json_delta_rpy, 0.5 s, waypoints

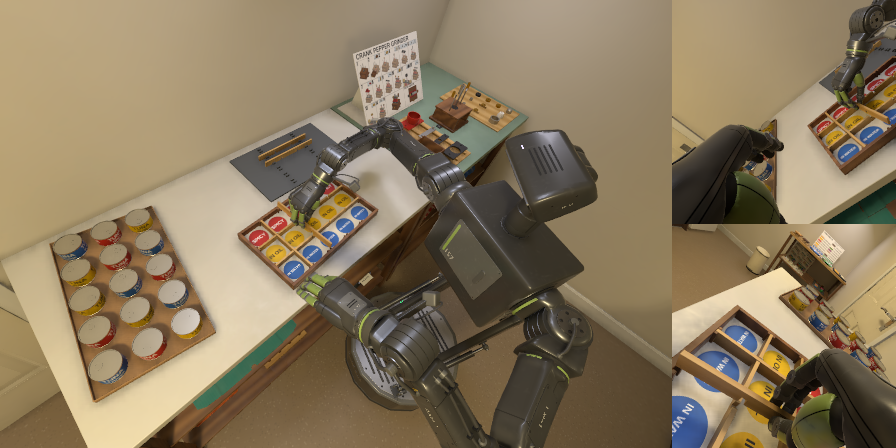R 417 -331 57, 15 7 -99, 88 44 17, 2, tips 15 37 124, 24 53 125, 6 54 125, -10 41 58, -20 38 55. L 474 11 244, 10 -27 -96, -34 89 -29, 96, tips 15 12 123, 21 -106 124, 4 -106 125, -13 -107 122, -28 -104 102. Base. Camera 626 220 851, -31 -52 -80, -92 37 12

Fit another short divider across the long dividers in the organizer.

{"right": {"position": {"x": 1.6, "y": 1.2, "z": -0.6}, "rotation": {"roll": -2.9, "pitch": 2.5, "yaw": -3.0}, "grip": 0.00, "thumb": {"thumb_x": 1.2, "thumb_y": 11.8, "thumb_z": -3.7}, "index": {"index_x": -1.2, "index_y": -4.8, "index_z": -1.9}, "middle": {"middle_x": -0.3, "middle_y": -5.7, "middle_z": -2.8}, "ring": {"ring_x": -0.3, "ring_y": 0.4, "ring_z": -0.4}, "little": {"little_x": 0.7, "little_y": -0.1, "little_z": 0.3}}, "left": {"position": {"x": 0.1, "y": 0.0, "z": 0.0}}, "base": {"forward": 0.1, "left": 0.1, "turn_left": 0.0}}
